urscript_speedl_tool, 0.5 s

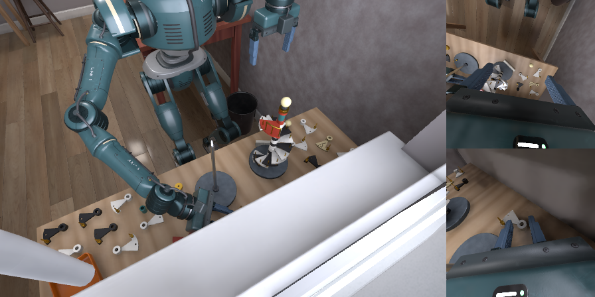R 15 646 195, 85 52 -11, -13 1 -99, 33. L 131 378 591, 0 100 0, 85 0 53, 110. Base. Camera 677, -1 82 57, 100 1 0

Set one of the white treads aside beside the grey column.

speedl(in_tool([-0.007, 0.000, 0.012, 0.01, 0.00, 0.00]), a=5) # right
rq_move(255) # right
speedl(in_tool([0.000, 0.000, 0.000, 0.00, 0.00, 0.00]), a=5) # left
rq_move(0) # left
set_base([0.000, 0.000, 0.000])
